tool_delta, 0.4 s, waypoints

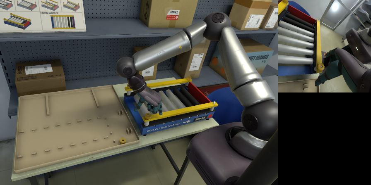R 114 563 635, 0 100 1, 100 0 -7, 66, tips 15 -9 124, 15 100 125, 6 44 74, -10 41 66, -21 39 60. Base. Camera 710, 8 59 80, 99 -13 0

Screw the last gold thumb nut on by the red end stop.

R494492493499500528477t500517500i500482500m500500500r500500500l500500500 B500500500
